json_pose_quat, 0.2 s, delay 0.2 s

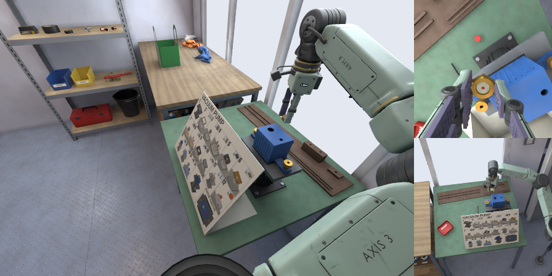R 707 -265 267, -1 0 -100, -97 23 1, 27. Base. Head 0 42. Camera 240 0 586, 74 0 -67, 0 -100 0
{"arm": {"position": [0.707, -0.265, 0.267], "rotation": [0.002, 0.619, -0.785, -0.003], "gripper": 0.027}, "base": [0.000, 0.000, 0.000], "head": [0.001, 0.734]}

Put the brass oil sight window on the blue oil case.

{"arm": {"position": [0.675, -0.211, 0.274], "rotation": [-0.001, 0.733, -0.680, -0.002], "gripper": 0.000}}
